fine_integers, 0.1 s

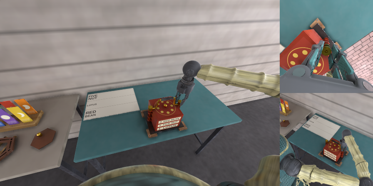R 578 -368 191, 0 -1 -100, -81 -59 0, 25. Base. Head -10 41. Camera 133 -16 694, 74 -13 -66, -17 -98 0
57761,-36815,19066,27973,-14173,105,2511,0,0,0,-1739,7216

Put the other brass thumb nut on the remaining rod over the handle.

57802,-36785,19121,24236,-19982,115,48,2,0,1,-1714,7216
